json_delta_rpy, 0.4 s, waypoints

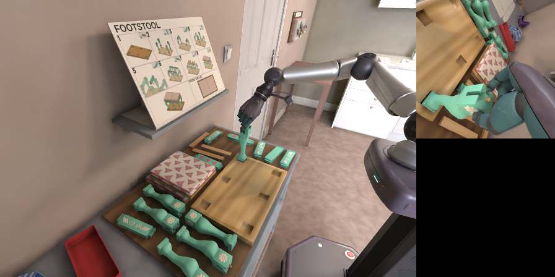R 590 -103 208, 34 -8 -94, 16 99 -3, 19, tips 16 23 124, 14 70 125, 6 45 63, -11 43 56, -22 42 51. Base. Camera 467 677 659, 29 -78 -55, -93 -36 1

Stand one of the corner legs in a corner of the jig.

{"arm": {"position": {"x": -2.2, "y": 0.8, "z": -12.1}, "rotation": {"roll": 0.0, "pitch": 0.1, "yaw": -0.5}, "grip": 0.04, "thumb": {"thumb_x": 1.0, "thumb_y": 33.0, "thumb_z": -12.0}, "index": {"index_x": 5.9, "index_y": -32.3, "index_z": -12.5}, "middle": {"middle_x": 0.0, "middle_y": 0.0, "middle_z": 0.5}, "ring": {"ring_x": -0.2, "ring_y": 0.2, "ring_z": -0.4}, "little": {"little_x": 0.6, "little_y": 0.2, "little_z": 0.9}}}
